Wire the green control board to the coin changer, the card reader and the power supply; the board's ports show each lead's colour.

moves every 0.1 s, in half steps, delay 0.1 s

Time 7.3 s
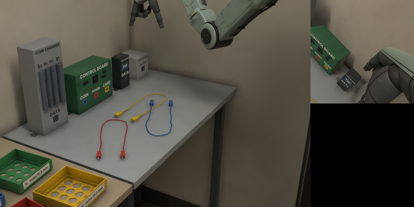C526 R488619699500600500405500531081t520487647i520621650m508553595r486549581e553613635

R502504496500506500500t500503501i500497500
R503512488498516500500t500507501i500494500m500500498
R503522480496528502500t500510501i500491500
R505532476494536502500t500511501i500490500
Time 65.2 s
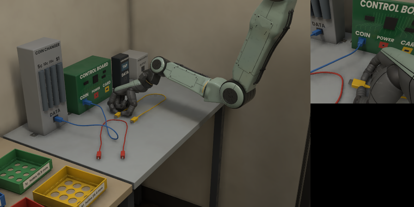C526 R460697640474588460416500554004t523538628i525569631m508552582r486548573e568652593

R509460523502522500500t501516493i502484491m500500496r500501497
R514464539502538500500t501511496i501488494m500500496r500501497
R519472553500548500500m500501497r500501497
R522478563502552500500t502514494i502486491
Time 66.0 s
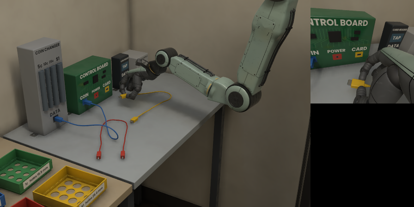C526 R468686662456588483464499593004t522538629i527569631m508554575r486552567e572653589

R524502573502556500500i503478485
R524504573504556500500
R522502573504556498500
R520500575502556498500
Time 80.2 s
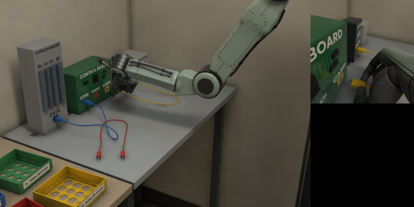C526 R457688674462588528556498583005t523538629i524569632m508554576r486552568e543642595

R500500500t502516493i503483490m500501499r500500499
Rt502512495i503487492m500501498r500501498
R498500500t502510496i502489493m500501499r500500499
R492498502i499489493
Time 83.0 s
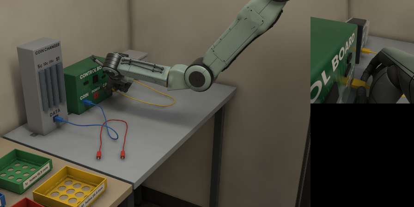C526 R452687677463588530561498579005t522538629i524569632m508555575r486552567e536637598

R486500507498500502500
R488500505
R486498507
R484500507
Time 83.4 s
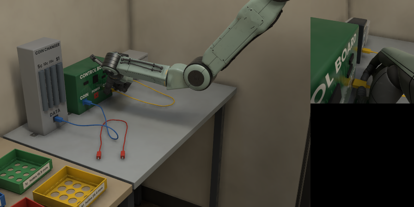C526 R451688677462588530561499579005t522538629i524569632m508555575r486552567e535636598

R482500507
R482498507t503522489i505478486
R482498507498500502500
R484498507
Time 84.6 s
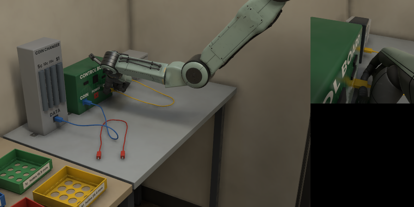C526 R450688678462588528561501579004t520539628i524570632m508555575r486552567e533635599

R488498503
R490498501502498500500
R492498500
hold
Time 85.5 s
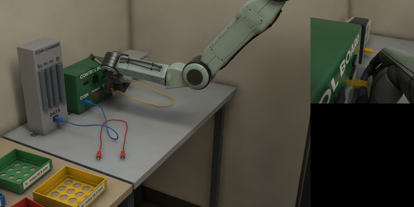C526 R450688678461588529561501579005t519539628i524571632m508555575r486552567e534636599

R498502498t500498500
Ri500500499
Rt500495500i499504499m500500501r500500501
Rt502492500i499511498m500499506r500498505
Rt502490501i498514498m500497509r500499506
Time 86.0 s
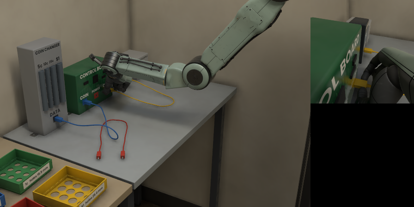C526 R450688678461588529561501579009t519536628i524573632m508555575r486552567e534636599

Rt502494501i499509499m500498509r500499506
R502498500t501499501i500501500m499499508r500499506
R510484491500498500500t501498500i500501500m499500506r500498505
R517470481500494500500t500494502i500504500r500498505
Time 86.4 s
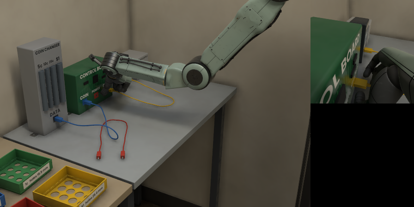C526 R450688677462588529561501579022t522527629i522585630m508552586r486550575e534636599

R518460465500482500500t500495500i499505500
R517456451500472498500
R514460439500462498500t500500499
R510464429500452500500
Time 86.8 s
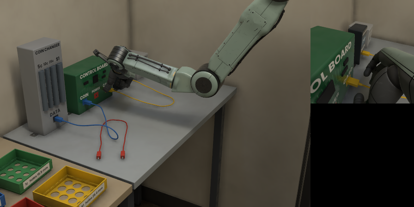C526 R453679670459588524550500586029t522523629i522589630m507552589r486548579e543642594

R505470424500446500500
R504474424500444500500
R500476424500444500500
R498480424500442500500
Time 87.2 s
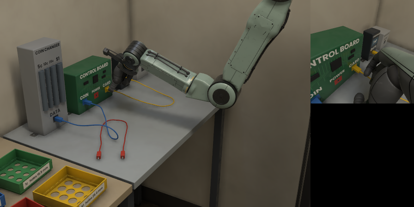C526 R455672653453588507514500599029t522523629i522589631m507552589r486548580e557650587

R498484424498442500500
R498484426498442500500
R498486424498444500500
R495488422498444500500
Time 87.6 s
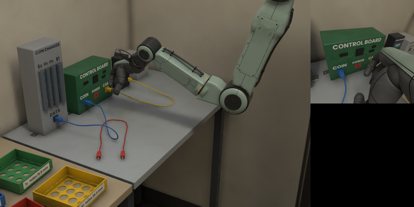C526 R454668636455589487471500596029t522523629i522589631m507552589r486548580e565653584

R493490420498442500500
R491490418498442500500
R491492412498442500500
R490492406498442500500
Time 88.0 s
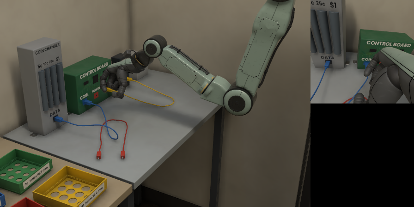C526 R454666617465589470434500575029t522523629i522589631m507552589r486548580e568653583

R488494403498444502500
R486500399498444500500
R486508395498448500500
R486514395498452500500
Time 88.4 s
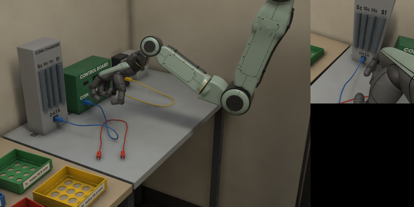C526 R452665595481589458409500541029t522523629i522589631m507552589r486548580e565653583

R484530399498460500500
R484548407498468500500
R488562433498478500500
R494570462498488500500
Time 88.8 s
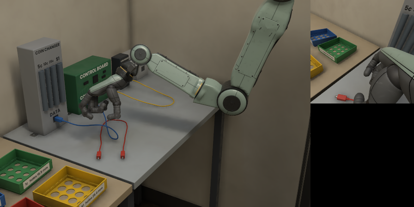C526 R449671573494589454401500512029t522523629i522589631m507552589r486548580e561652581

R497564486498494500500
R500550500
R500530502
hold
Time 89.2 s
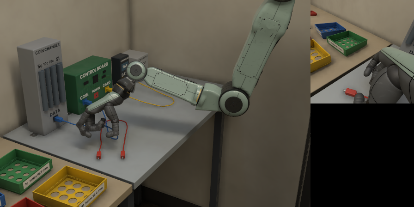C526 R448684569497588453400500505029t522523629i522589631m507552589r486548580e563652580

R500502500
hold
Ri500499500
R498508496t501503500i501496500
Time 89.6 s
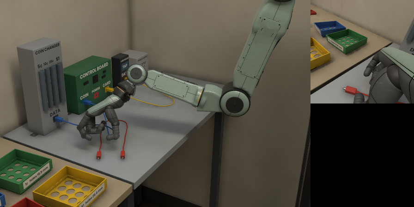C526 R449686569497588453400500505029t522523629i522589631m507552589r486548580e563652580

R499520488t501504500i501495500
R499532482t500504500i500495500
R499536482t500505500i500495500
R501536486i501495500
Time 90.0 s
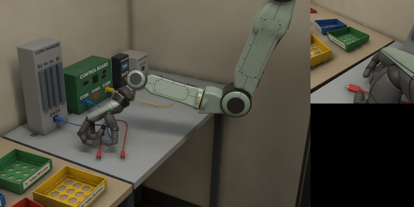C526 R448691566497588453400500505022t522527629i523584631m507552589r486548580e564653579

R501532490i501495500
R500526494t500503500i501495500
R500516498t500503500i500495500
R500508500t500503500i500495500
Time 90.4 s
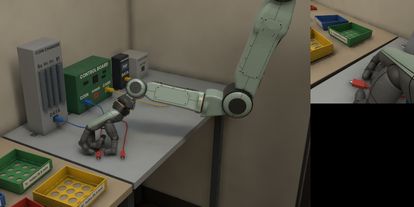C526 R448697564497588453400500505015t522531629i524578631m507552589r486548580e565653578

R500504500500502498500t499504500i500495500
Rt500504500i501495500
R500504500500500500500t500504500i501495500
Rt500504500i501495500
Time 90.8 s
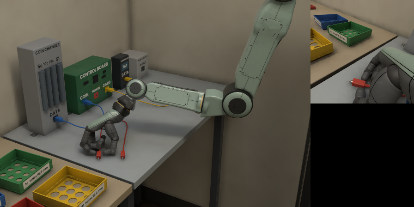C526 R448697564498588453400501506008t523535629i524571631m507552589r486548580e565653578

Rt499504500i500495500
R500502500t499504500i500495500
Rt499499500i500499500
Rt500503498i501496497m500501499r500500499
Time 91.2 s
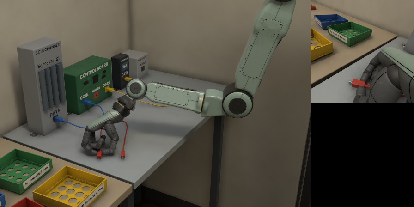C526 R448697564497588453400500506003t523538629i524568631m507552589r486548580e565653578

Rt500508496i502492495m501500496r500500496
Rt501511495i502489494
Ri501491495m500500496r500500496
Rt500507498i501492497m500500496r500500497
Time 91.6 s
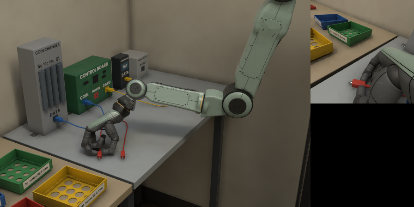C526 R448697564497588453400500506002t523539628i525567630m508552586r486549576e565653578

R504488494500502500500t500509497i501491496m500500496r500500497
R509472483502506500500i502490495m500500496r500501497
R517460475506514500500m500500496r500501497
R524456473508524500500t501511495i502489493m500500496r500501497
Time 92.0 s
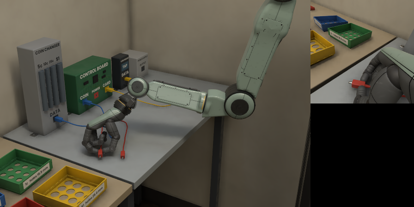C526 R450694562496589454400500510002t522539628i525567631m508552581r486549572e566653577

R535456474510532497500t502513494i503487492m500500497r500501497
R541458478510538497500t502515493i503485490m500501497r500501497
R543462483510542497500t502517492i503483489r500501498
R548466491510546495500t502519490i500482487m500502499r500502498
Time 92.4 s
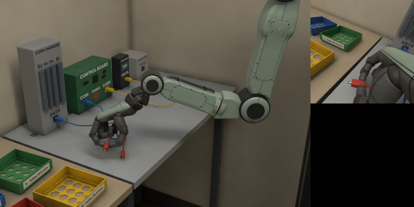C526 R457684557486592464406500535001t523539628i528566631m508553577r486550569e576655574

R554468505510548493500t503521490i502480487r500501499
R559470517510552491500
R562472532508554492500i504480486
R565476548508554492500
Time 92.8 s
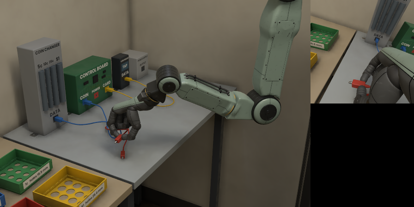C526 R469677560478595477426500568002t522539628i525567631m508554576r486552567e584656573

R564482566506552492500
R561486577506548492500
R555490585504546492500
R549494591502544494500
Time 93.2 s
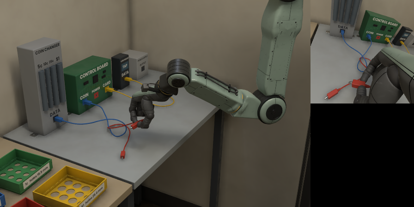C526 R484673577476596490461500592002t522539628i525567631m508554576r486552567e589656574

R544500596502542494500
R540502598502538496500
R534504600502536498500
R528504601502534500500
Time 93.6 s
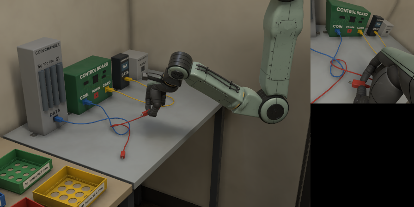C526 R493672599475597497490501599002t522539628i525567631m508554576r486552567e592656574

R524504603502532502500
R520506603502530502500
R516506603502530502500
R514506605502528504500
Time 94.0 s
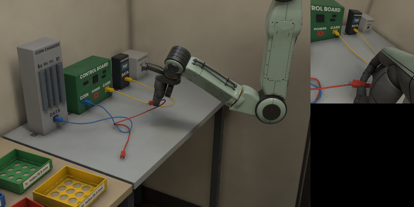C526 R497673618473596502510501600002t522539628i525567631m508554576r486552567e591656573

R512506605502526506500
R510508604502524506500
R508506596504520506500
R505506584504518504500
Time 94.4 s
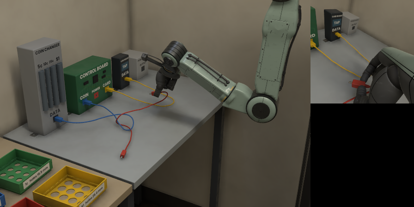C526 R500674643469595509530501595002t523539629i525567631m508554576r486552567e584656576

R502504566502514504500
R501504548502510504500
R502504528
Rt503520490
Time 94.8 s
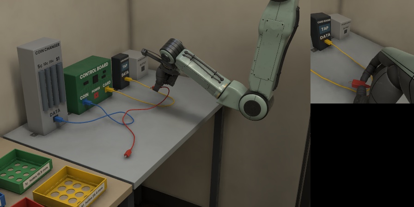C526 R501675654468594512537501593002t523539629i525567631m508554576r486552567e581656578

Rt503516492i504483489m500500499
Rt502512495i502487492m500500498r500501498
Rt502509496i502490493r500501499
hold
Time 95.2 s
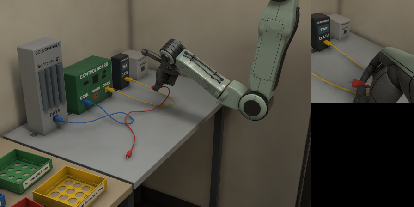C526 R501675654468594513537500593003t523539629i524567631m508554575r486552566e581656579

Ri502490494m500500501r500500501
hold
R509500512500502500500
R520500529500504502500
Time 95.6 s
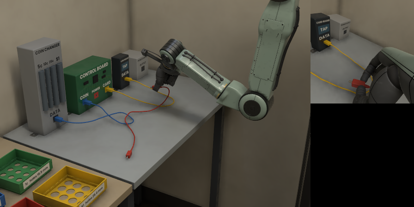C526 R501675655468594513537500593003t524539629i525567631m508554575r486552567e581656579

R533500548502506504500
R544500564502508504500
R549502577502508504500i502490494r500499500
R549504587504508504500
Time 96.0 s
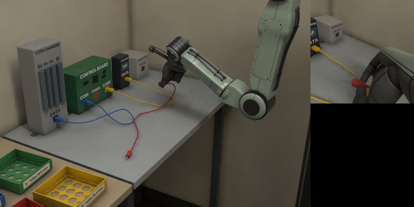C526 R509675666466593515542501591003t524539629i525567631m508554575r486552567e582656579

R546508593504510504500t501512495i503488492
R540508598504512506500t501514494i503486491
R530510602504512506500t501516492i503484489
R522514603504512504500t502518491i502482488
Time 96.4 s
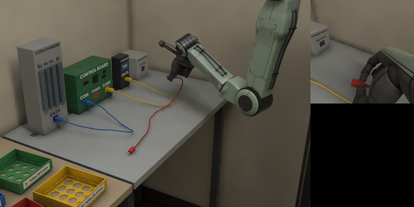C526 R518677687464591519548501588002t524539628i527567631m508554575r486552567e580655584

R508518604504510502500t502520490i503480486
R492522603506510504500
R474524598506510504500t502521489
R459524593506508502500
